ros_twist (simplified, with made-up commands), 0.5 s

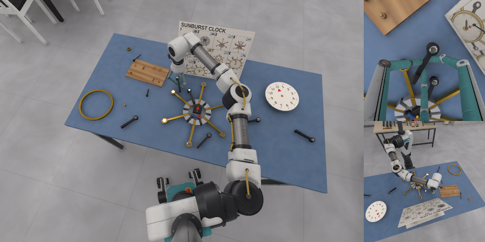R 729 -130 857, -1 0 -100, -11 -99 0, 18, tips 0 -10 197, 16 8 199, -16 9 200. Base. Camera 142 -18 1753, 35 -8 -93, -22 -98 0

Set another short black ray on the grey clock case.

twist: {linear: {x: -0.185, y: 0.048, z: 0.004}, angular: {x: -0.06, y: 0.16, z: 1.46}}
gripper: {position: 0.003}
thumb: {thumb_x: 0.000, thumb_y: 0.000, thumb_z: 0.000}
index: {index_x: 0.000, index_y: 0.000, index_z: 0.000}
middle: {middle_x: 0.000, middle_y: 0.000, middle_z: 0.000}
cmd_vel: {linear: {x: 0.000, y: 0.000}, angular: {z: 0.000}}
